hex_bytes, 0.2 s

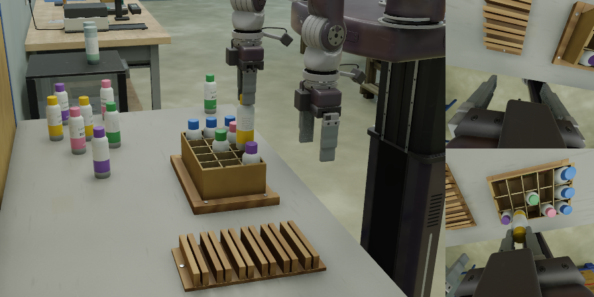R 53 393 1299, -1 100 -1, -25 0 97, 27. L 184 429 1088, -1 100 0, -26 0 97, 94. Base. Camera 625, 0 37 93, 100 0 0

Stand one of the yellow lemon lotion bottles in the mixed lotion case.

7F981282D8017F1800FFF80080080080080080000E800800800
